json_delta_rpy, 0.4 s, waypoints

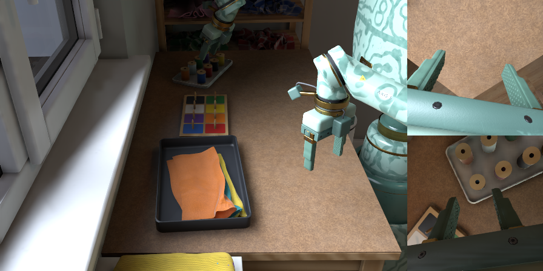R 486 -400 124, 28 -34 -90, -77 -63 -1, 46. L 359 244 127, -1 0 -100, -92 -40 0, 80. Base. Camera 761 990 715, -15 -83 -54, -98 20 -3

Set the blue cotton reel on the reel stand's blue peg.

{"right": {"position": {"x": 20.0, "y": -30.3, "z": -90.8}}, "left": {"position": {"x": 0.0, "y": -0.6, "z": 0.1}}, "base": {"forward": 0.0, "left": -0.2, "turn_left": 0.0}}
